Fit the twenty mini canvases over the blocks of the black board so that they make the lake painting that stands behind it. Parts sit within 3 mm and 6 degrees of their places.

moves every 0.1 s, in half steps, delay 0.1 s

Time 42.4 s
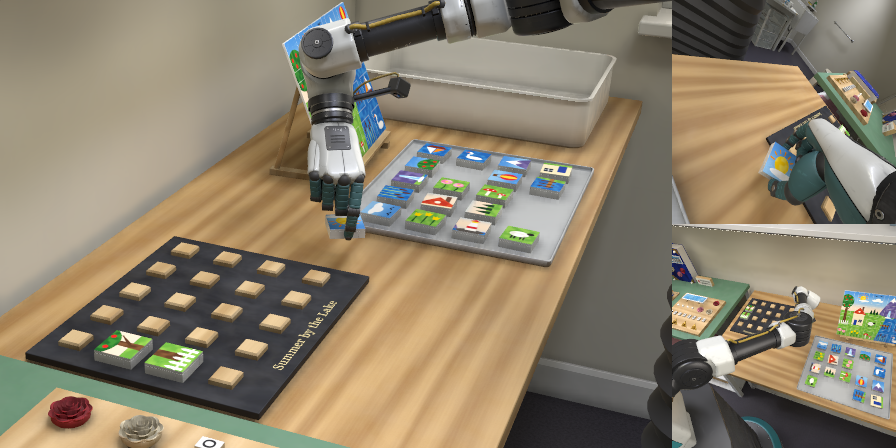C525 R502653584500600500517500401029t515516624i515577625m506545563r490543556l478542551e565571590

B508498569
B507498561
B506499553
B505499544
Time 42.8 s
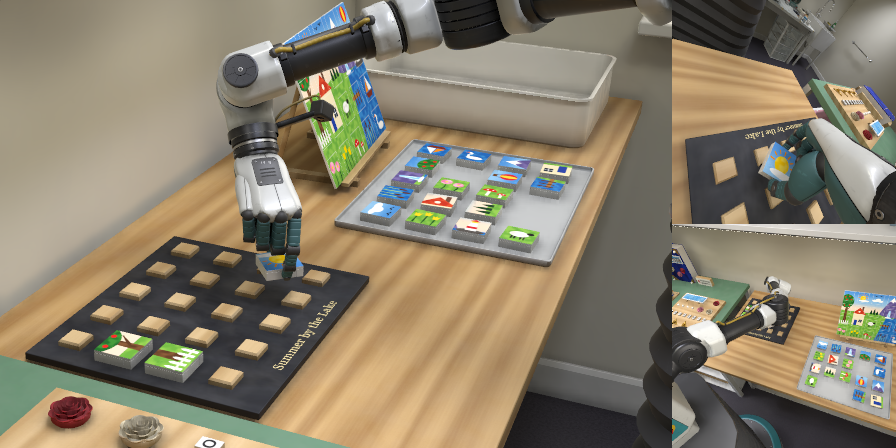C525 R482653553500600500536500407029t515516624i515577625m506545563r490543556l478542551e542571572

B504499535
B503499524
B502500513
hold
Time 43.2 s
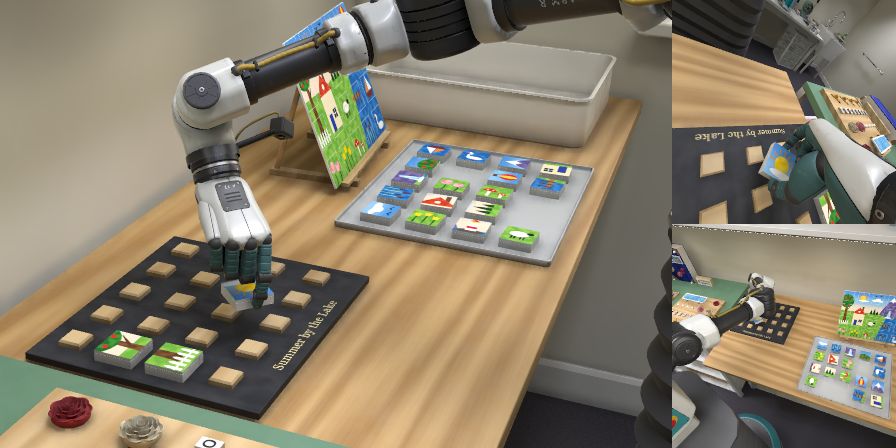C525 R474653535500600500546500411029t515516624i515577625m506545563r490543556l478542551e532571561

hold
hold
hold
hold
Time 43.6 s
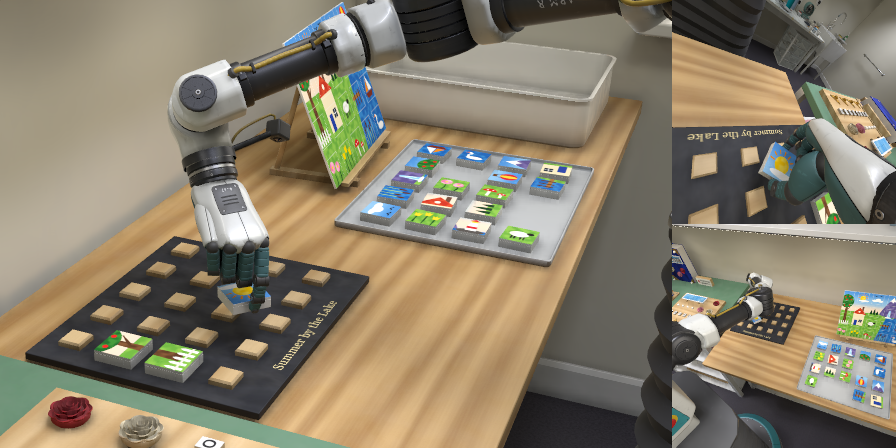C525 R474653534500600500547500411029t515516624i515577625m506545563r490543556l478542551e531571560

hold
R492496484500508500500
R479496466500520500500
R458496444500536500500
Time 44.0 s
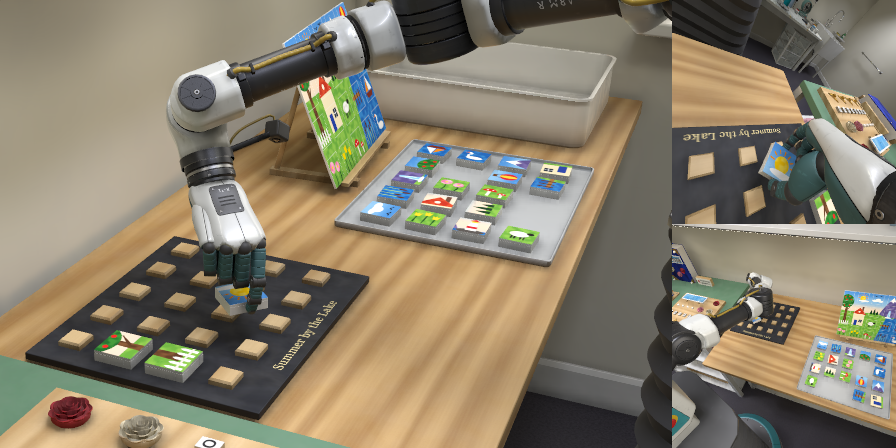C525 R472653533500600500543500410029t515516624i515577625m506545563r490543556l478542551e531572560

R440496434502554500500
R428498433500572500500
R425498445500584502500
R430498466500588502500
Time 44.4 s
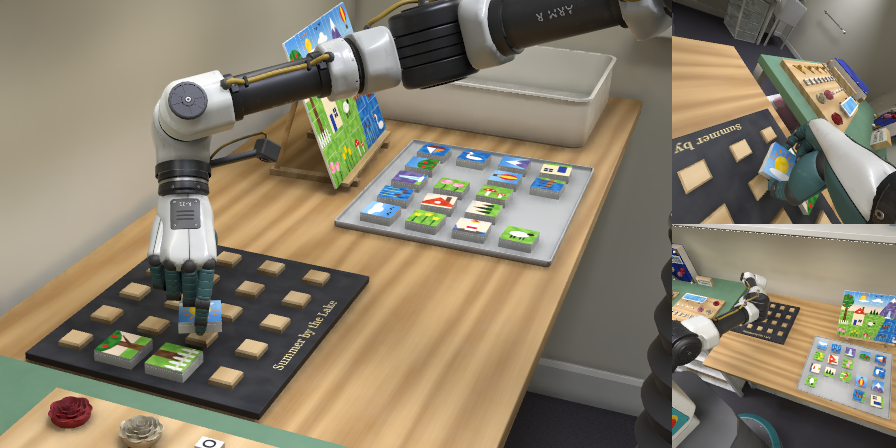C525 R459654520501600500504500400029t515516624i515577625m506545563r490543556l478542551e530579554

R438498485501590502500
R446498501501588502500
R454496513501584502500
R459496523500578502500
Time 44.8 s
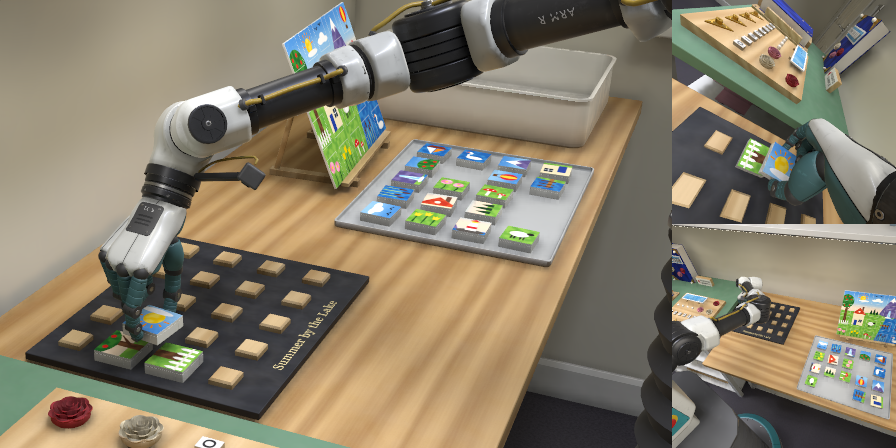C525 R447654518501600500446501416029t515516624i515577625m506545563r490543556l478542551e532580556

R465498526500576502500
R469498534501574502500
R470498540501576502500
R471498551501582502500
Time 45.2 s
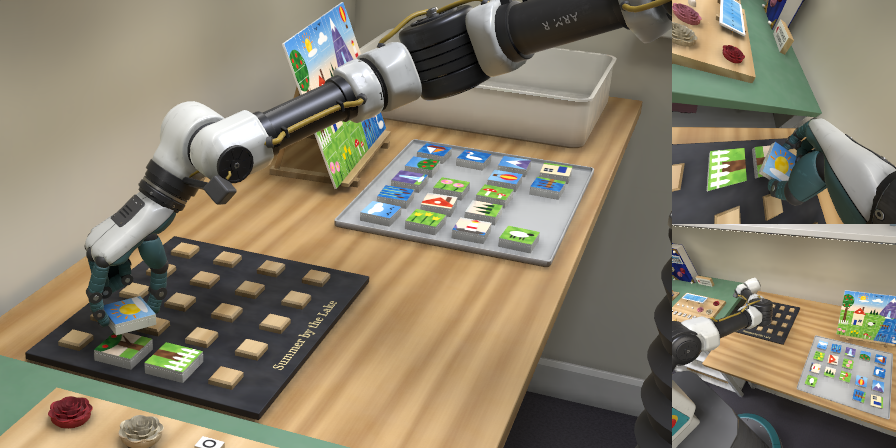C525 R439654523501600500411501455029t515516624i515577625m506545563r490543556l478542551e534583557

R472498557501586502500
R475502560501582502500
R478508558502576500500
R484514550502560500500
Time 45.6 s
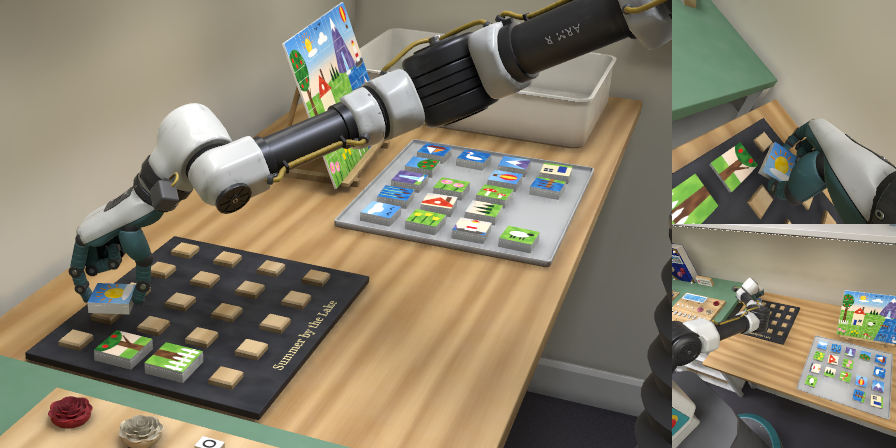C525 R433655535500600499401500510029t515516624i515577625m506545563r490543556l478542551e536590553

R491514535502544500500
R499508522502524500500
R502502511502512500500
hold
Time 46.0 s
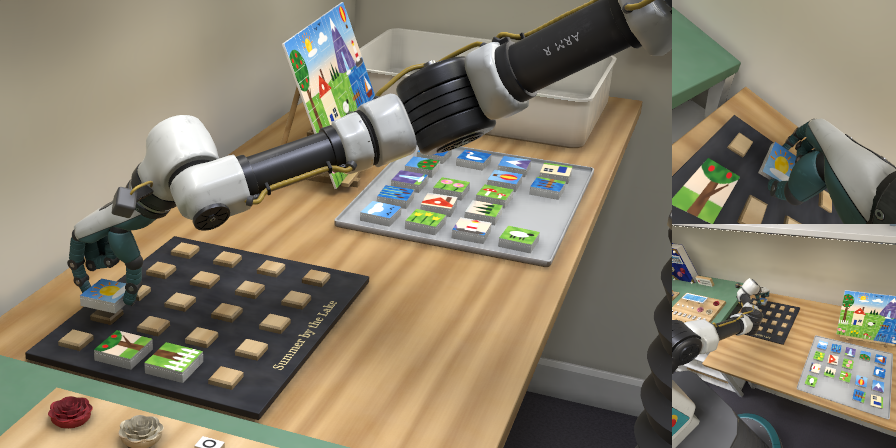C525 R430658541500600499407500536029t515516624i515577625m506545563r490543556l478542551e534595544

hold
hold
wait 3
R502504500
R498514500
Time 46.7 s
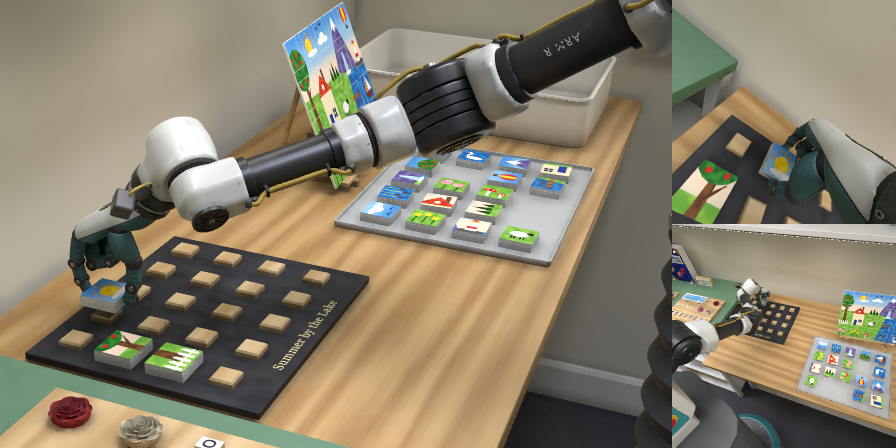C525 R430658541500600500407500537029t515516624i515577625m506545563r490543556l478542551e533595543

R499522498
R500522498500498500500t500506499i501493499
R504518499t500502500i500498500
R504508499t500499500i500501500
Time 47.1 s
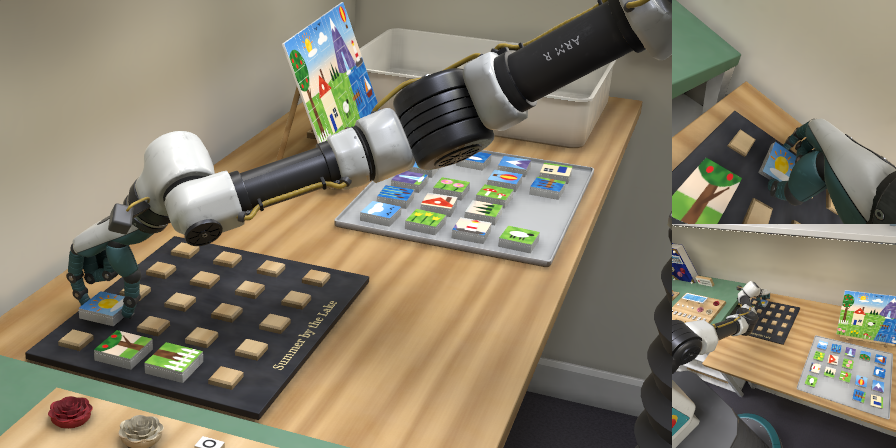C525 R429663541500600500407500537030t515516624i515577625m506545563r490543556l478542551e532597537

Rt500497500i500503500
Rt500496500i500504500
hold
Ri500503500
